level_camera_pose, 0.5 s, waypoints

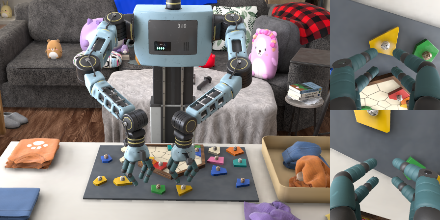R -93 891 1497, 3 100 -6, 85 0 52, 24, tips 19 -20 131, 19 20 131, -19 20 131, -19 -20 131. L 64 898 1527, -1 100 7, -97 0 -22, 24, tips 18 20 131, 19 -20 131, -19 -19 131, -19 19 131. Base. Camera 1755, 0 39 92, 100 0 0
R477723624503600494585500552024t500500500i500500500m500500500r500500500 L516725632499600507403500478024t500500500i500500500m500500500r500500500 B500500500

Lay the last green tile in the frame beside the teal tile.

Rt500499500 L516730631498600506403500477024
